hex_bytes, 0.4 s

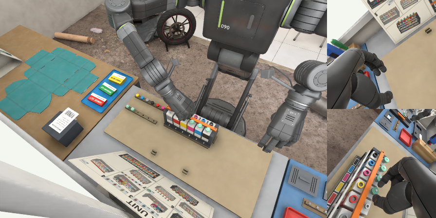R 31 632 391, 0 100 0, 84 0 -55, 8, tips 15 31 124, 16 63 126, 7 45 63, -10 43 56, -22 42 51. L 282 568 254, 0 100 0, 54 0 84, 40, tips 15 -19 124, 24 -74 125, 6 -74 125, -10 -41 66, -22 -39 59. Base. Camera 772, -7 83 56, 100 8 0

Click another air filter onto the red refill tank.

7733CE7687FF7FCD07E7C80080080080180E8008017EE8758037E185D8077E284C8058067FC800800800953800800800800800800800800800800800800800800800800800800
